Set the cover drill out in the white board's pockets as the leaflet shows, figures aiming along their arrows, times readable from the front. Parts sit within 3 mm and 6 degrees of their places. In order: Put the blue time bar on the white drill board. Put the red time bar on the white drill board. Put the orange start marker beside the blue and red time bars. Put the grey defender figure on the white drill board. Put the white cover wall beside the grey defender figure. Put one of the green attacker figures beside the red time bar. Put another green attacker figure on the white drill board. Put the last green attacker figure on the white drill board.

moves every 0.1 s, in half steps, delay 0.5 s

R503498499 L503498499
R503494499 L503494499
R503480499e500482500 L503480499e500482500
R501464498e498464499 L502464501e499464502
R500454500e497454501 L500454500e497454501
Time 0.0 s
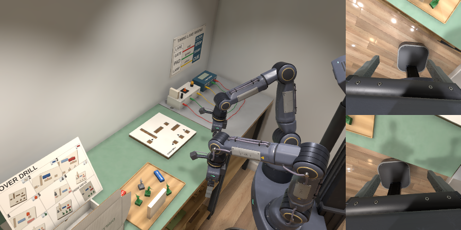C536 R578748545500600500519500598110e645655563 L562738459500600500519500598110e624653418

R502460501e496458500 L501460498e497458501
R502472501e497470501 L501472498e497470501
L503488499
hold
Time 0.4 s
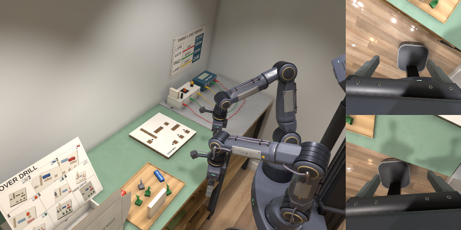C536 R578746545500600500519500598110e646654563 L563735459500600500519500598110e624652418

hold
hold
hold
B500500502
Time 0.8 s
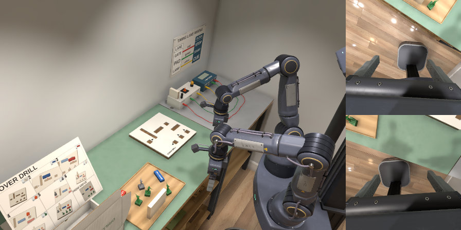C536 R578739545500600500519500598110e645645563 L562728459500600500519500598110e624644418

B502498510
B506496522
B509494536
B512492549
B515490560
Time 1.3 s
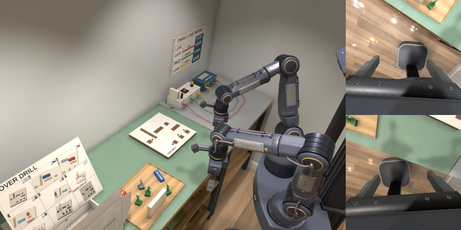C536 R578739545500600500519500598110e645645563 L562728459500600500519500598110e624644418

B517489567
B519489575
R503498499 B520488579
B520488578
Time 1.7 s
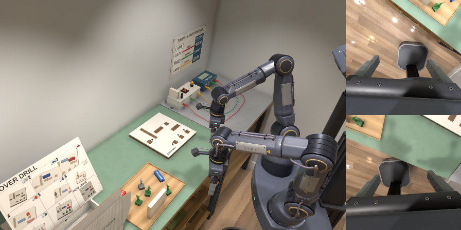C536 R571739540500600500511500599110e639645564 L562728453500600500511500599110e626644417

B519488577
B518489573
B516490566
B515491559
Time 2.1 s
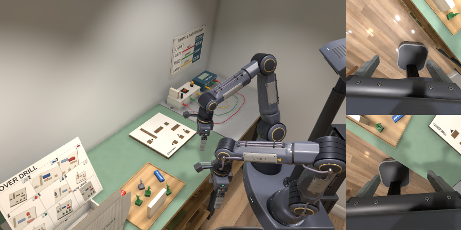C536 R555739524500600500491500600110e618645561 L564728438500600500491500600110e634644415

B512492548
B509494536
B505496520
hold
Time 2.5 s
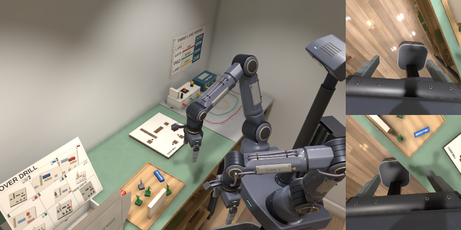C536 R542739504500600500470500595110e596645554 L570728421500600500470500595110e643644414

hold
hold
hold
R484494502501512498500
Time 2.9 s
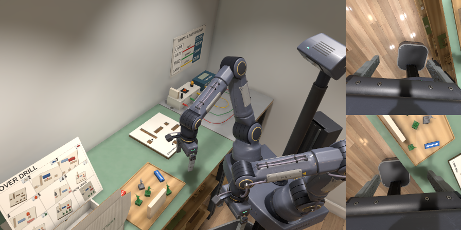C536 R537739491500600500458500591110e582645547 L574728413500600500458500591110e648644415

R465488506502528497500
R444486509502544494500
R431486511501556491500
R420486513501564491500
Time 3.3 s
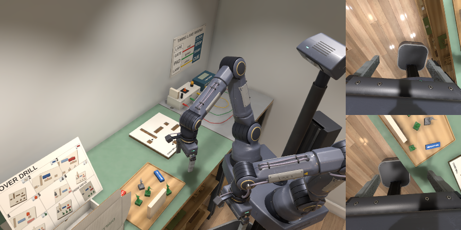C536 R537739491500600500457500590110e581645546 L575728413500600500457500590110e649644415

R415488514501568491500
R416490515498566492500
R418492516497564493500
R427494517497558493500
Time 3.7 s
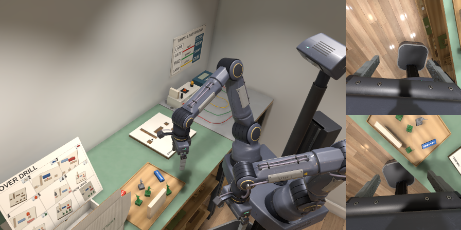C536 R528737492504600501479500598110e577646544 L575728412500600500457500590110e649644415

R441498514499548494500
R456500512498536496500
R471500508498524499500
R485498505499514502500
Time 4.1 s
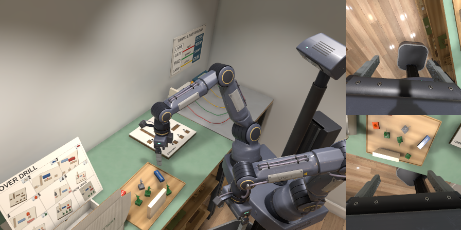C536 R511734495510599497527500596110e568651538 L575728412500600500457500590110e649644415

hold
R502498501500500500500
hold
hold
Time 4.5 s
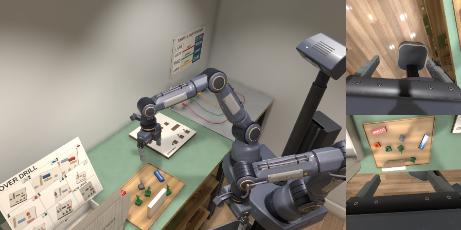C536 R499734497513599492556500583110e561656535 L575728413500600500457500590110e649644415

hold
hold
R504498500
R504496500
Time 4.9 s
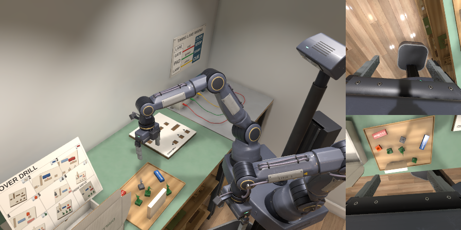C536 R497734498512599491559500581110e560657534 L575728413500600500457500590110e649644415

hold
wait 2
R507522512500506500460
R511548524500512500460
R517576540501520503460
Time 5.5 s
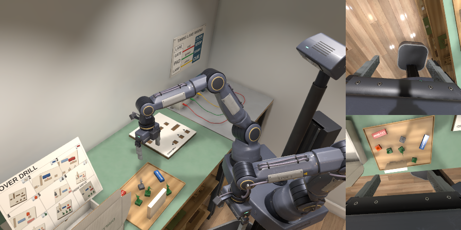C536 R498734498512599491559500581110e560657534 L575728413500600500457500590110e649644415

R522594550502526504460
R528606556506528506460
R531612558509528508471
R538608560511524509500
R543604563511520509500
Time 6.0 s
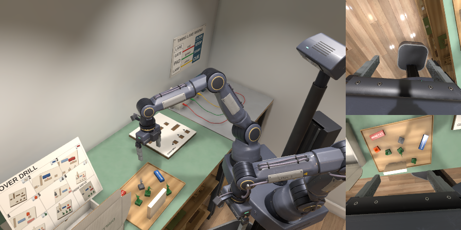C536 R499739500512599491562500579102e560657536 L575728412500600500457500590110e649644415

R539590554509516508500
R531578541506512506500
R521564526505508503500
R512546515
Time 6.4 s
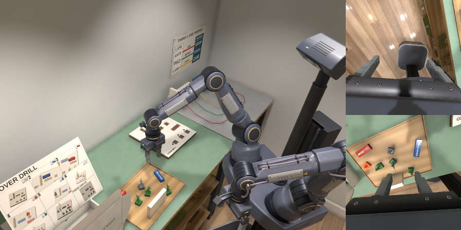C536 R503760511507600493576500565045e560657538 L575728413500600500457500590110e649644415

R507526507
hold
hold
hold
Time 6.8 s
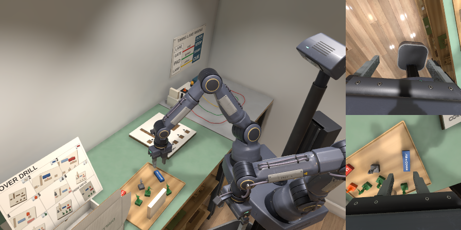C536 R510779521501600498583500556044e556660537 L575728413500600500457500590110e649644415

hold
R500498500
R498498499
hold
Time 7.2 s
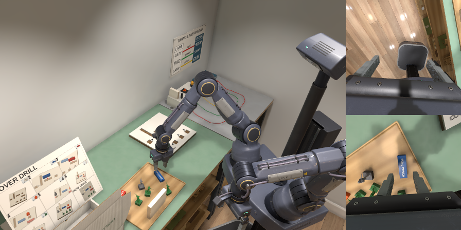C536 R513787524500600500584500554044e553663536 L575728413500600500457500590110e649644415

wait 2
R502518501
R502540501
R502556501
R502560501
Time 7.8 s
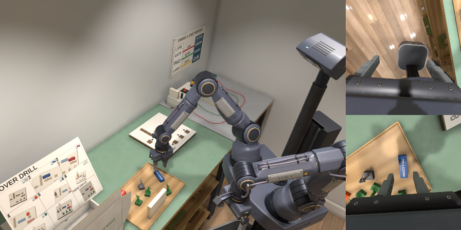C536 R512787524500600500584500554044e553663536 L575728413500600500457500590110e649644415

R502550501
R503536499
R503518499
hold
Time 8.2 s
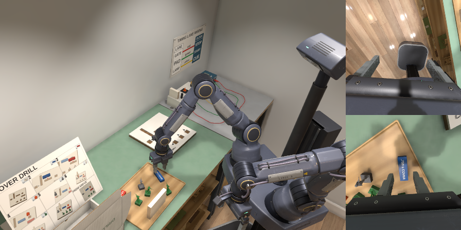C536 R512791524500600500584500554044e551665535 L575728413500600500457500590110e649644415

hold
hold
R502498501500500500460
R502498501500500500460
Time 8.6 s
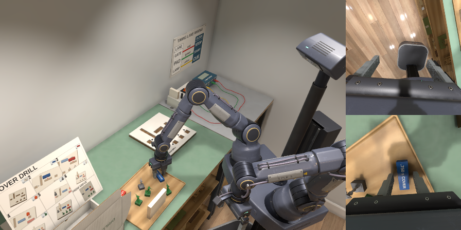C536 R512802524500600500584500554044e545672533 L575728413500600500457500590110e649644415

R502498501500500500460
hold
R503498499500500500465
hold
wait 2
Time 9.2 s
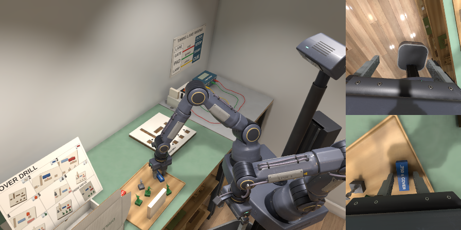C536 R512803524500600500584500554044e545673533 L575728413500600500457500590110e649644415

R500486504
R498464511499494502500
R495452526499484502500
R492456545500472500500e521478556
R489468562499462497500e514490566
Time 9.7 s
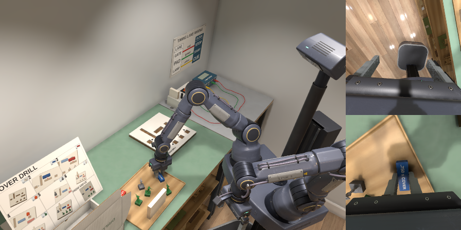C536 R512803524500600500584500554024e545673533 L575728413500600500457500590110e649644415

R487482572499456497500e507500566
R487490575498454499500
R487496575500452500500
R487494580502450501500
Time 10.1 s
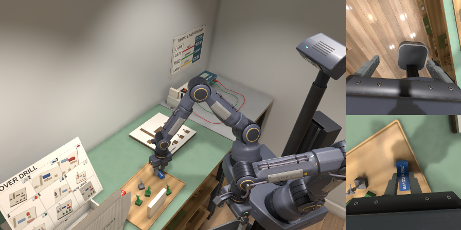C536 R512797526500600500581500558024e548669536 L575728413500600500457500590110e649644415

R489492581502450501500
R491490580501452503500
R493490577501452503500
R494490579501450503500
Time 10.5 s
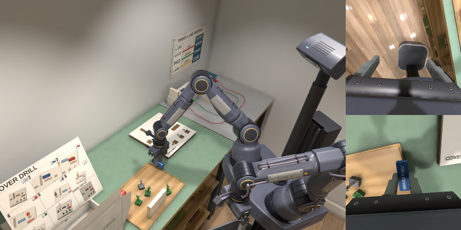C536 R509792540501600499561500580024e550668550 L575728413500600500457500591110e649644415

R496492581500450500500
R497496582500452500500
R499500583500450500500
R501502584500450500500
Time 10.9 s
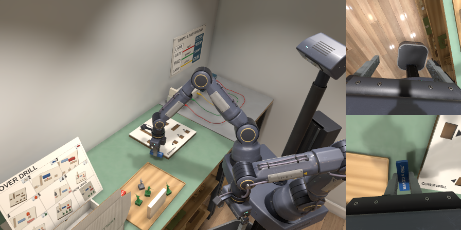C536 R506791555501600500533500594024e552670561 L575728413500600500457500590110e649644415

R502502585501450498500
R504498586501450498500
R507494585501450498500
R509492586502448501500
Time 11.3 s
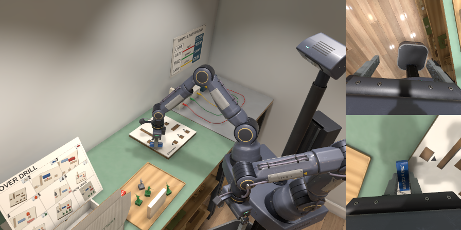C536 R505790573500600500494500600024e556672572 L575728413500600500457500590110e649644415

R511490583501450503500
R511492576499454502500
R512496567500460500500
R510506551500468500500
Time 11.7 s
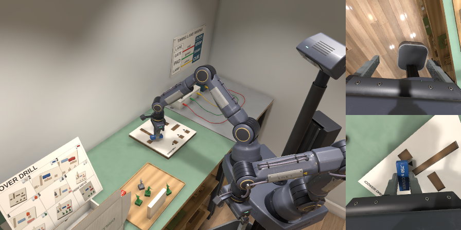C536 R504791589501600500463500593024e559676581 L575728413500600500457500590110e649644415

R506518535501478503500
R506520520500488500500
R503508507500496500500
R503500499
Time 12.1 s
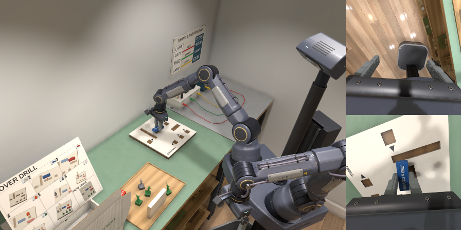C536 R506789608500600500430500571024e564680590 L575728413500600500457500590110e649644415

hold
hold
R500508496
R500518493500498500500
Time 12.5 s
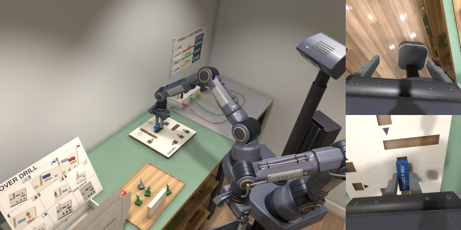C536 R507792616500600500419500559024e565685594 L575728413500600500457500590110e649644415

R500522496
R501518498
R503516499
R503512499
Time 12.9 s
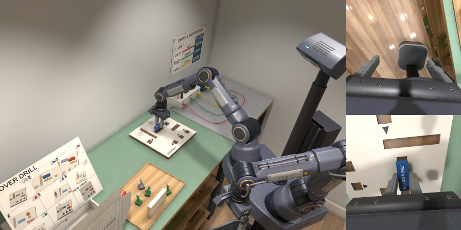C536 R507793617500600500418500558024e565685594 L575728413500600500457500590110e649644415

R503508499
R503506499
R503504499
hold
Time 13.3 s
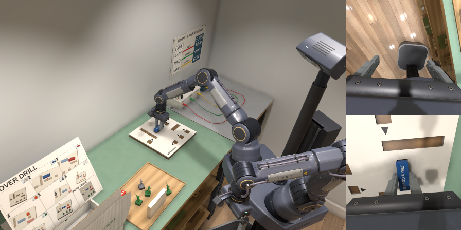C536 R507797616500600500418500557024e563688594 L575728413500600500457500590110e649644415

hold
R503498499500500500510
hold
hold
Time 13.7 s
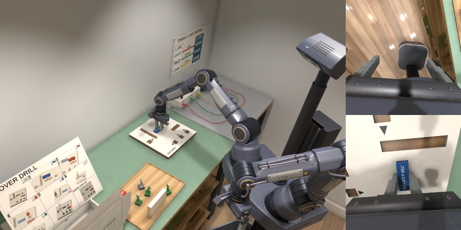C536 R507799616500600500418500557024e563689595 L575728413500600500457500590110e649644415

hold
R501498498
R501498498
R499486494
R497466486e508480495
R486456462e503472485
